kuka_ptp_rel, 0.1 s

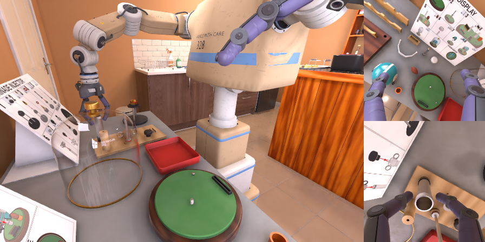R joints 96 1 -130 50 -61 28 -66, 503 -180 886, 0 0 -100, -86 -51 0, 41, tips 0 -29 146, 0 28 146. L joints 19 112 2 140 -66 2 -87, 345 437 1114, 55 3 -83, 54 -78 33, 126, tips 0 75 146, 0 -74 147. Torso joints 535. Base. Camera 520 516 1139, -46 -80 -39, -87 50 1

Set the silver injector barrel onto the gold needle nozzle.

R: PTP_REL {A1 -0.63, A2 -0.21, A3 -0.17, A4 -0.62, A5 0.32, A6 -0.10, A7 -0.15}
R: GRIP(41.4)
